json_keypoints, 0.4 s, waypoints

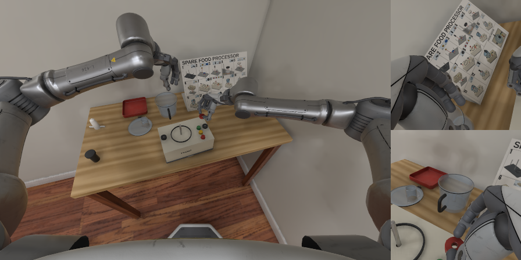R 613 -31 183, -22 41 -89, 86 51 2, 10, tips 17 33 122, 18 68 124, 7 49 68, -11 47 61. L 642 96 332, 0 0 -100, -92 39 0, 26, tips 15 -29 134, 26 -72 136, 7 -72 135, -10 -44 71. Base. Head 0 52. Camera 132 0 687, 62 0 -79, 0 -100 0
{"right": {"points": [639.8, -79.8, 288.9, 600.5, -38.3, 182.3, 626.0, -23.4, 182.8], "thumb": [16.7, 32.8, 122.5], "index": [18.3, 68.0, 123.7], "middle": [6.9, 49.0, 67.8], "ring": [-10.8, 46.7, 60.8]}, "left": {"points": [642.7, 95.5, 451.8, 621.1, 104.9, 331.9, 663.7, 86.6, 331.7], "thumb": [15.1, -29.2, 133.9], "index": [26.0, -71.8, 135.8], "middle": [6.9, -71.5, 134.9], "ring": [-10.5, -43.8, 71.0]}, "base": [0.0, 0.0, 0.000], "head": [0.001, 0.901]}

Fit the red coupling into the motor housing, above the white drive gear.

{"right": {"points": [602.1, -0.4, 316.1, 565.5, 46.3, 211.4, 582.7, 56.4, 211.7], "thumb": [16.7, 38.1, 120.9], "index": [19.3, 62.6, 121.6], "middle": [6.9, 48.0, 69.1], "ring": [-10.8, 46.5, 61.0]}, "left": {"points": [642.3, 94.7, 451.4, 620.8, 104.1, 331.4, 663.4, 85.9, 331.3], "thumb": [15.4, -29.2, 133.9], "index": [26.0, -72.3, 135.3], "ring": [-10.4, -43.8, 71.1]}, "base": [0.1, 0.1, -0.001]}
